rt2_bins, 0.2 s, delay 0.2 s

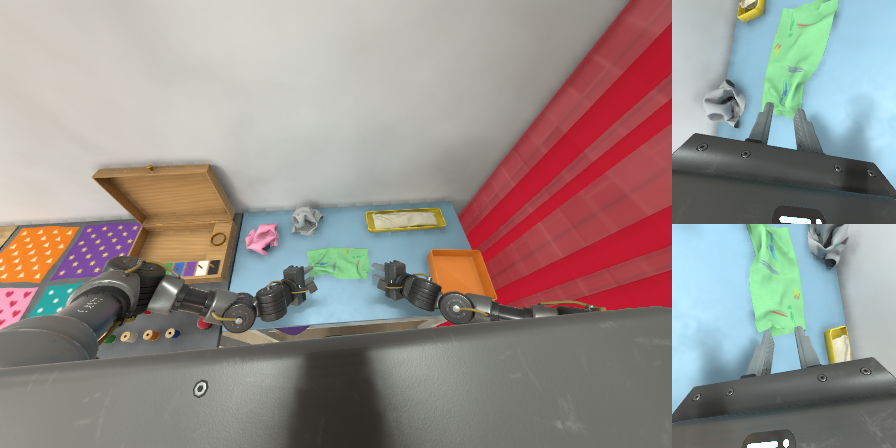R 396 -171 88, 61 42 -67, 74 0 67, 30. L 406 61 88, 60 -43 -68, -75 1 -67, 30. Base. Head -5 57. Camera 120 -6 839, 54 -5 -84, -9 -100 0

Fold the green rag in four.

0 128 128 128 128 128 128 185 128 129 128 128 128 128 186 128 128 128 128 128
